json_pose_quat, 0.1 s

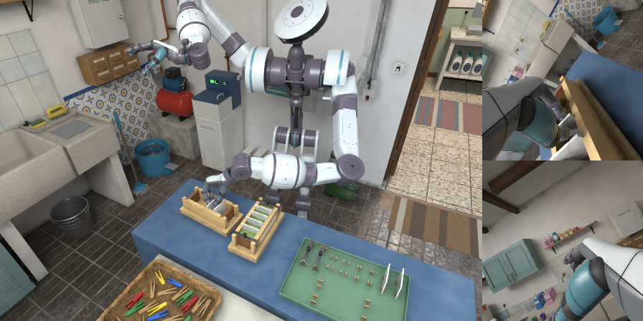R 472 -580 668, 68 -67 -30, -55 -73 39, 119, tips 21 -14 152, 30 130 154, 6 130 155. L 622 -255 100, 35 -16 -92, 30 95 -5, 0, tips 22 -47 153, 31 -67 155, 6 -68 155. Base. Camera 1494 212 1024, -76 -28 -58, -31 95 -5
{"right": {"position": [0.472, -0.580, 0.668], "rotation": [0.337, 0.792, -0.142, 0.489], "gripper": 0.119, "thumb": [0.021, -0.014, 0.152], "index": [0.030, 0.130, 0.154], "middle": [0.006, 0.130, 0.155]}, "left": {"position": [0.622, -0.255, 0.100], "rotation": [0.188, 0.142, 0.970, -0.054], "gripper": 0.000, "thumb": [0.022, -0.047, 0.153], "index": [0.031, -0.067, 0.155], "middle": [0.006, -0.068, 0.155]}, "base": [0.000, 0.000, 0.000]}

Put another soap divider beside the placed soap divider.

{"right": {"position": [0.473, -0.581, 0.668]}, "left": {"position": [0.622, -0.255, 0.098], "rotation": [0.187, 0.142, 0.971, -0.054], "gripper": 0.001, "thumb": [0.022, -0.047, 0.152], "index": [0.031, -0.068, 0.154], "middle": [0.006, -0.068, 0.154]}}
